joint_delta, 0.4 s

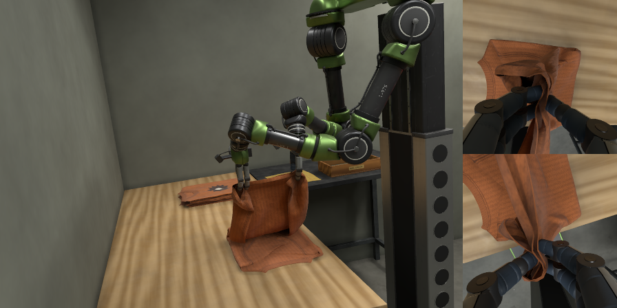R joints -29 -15 136 20 -93 141, 332 -58 256, 3 -12 -99, -30 -95 11, 0, tips 0 -8 146, 12 5 147, -12 4 147. L joints -24 21 90 45 -93 117, 532 -78 254, -2 -12 -99, -10 -99 12, 0, tips 0 12 146, 12 -4 146, -12 -4 148. Torso joints 772. Base. Camera 928 1213 646, -27 -94 -20, -95 30 -12

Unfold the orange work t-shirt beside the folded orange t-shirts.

R398546384443515523500t500535476i500473483m500472482 L568445481575525401500t500465476i500526484m500530481 B500500500
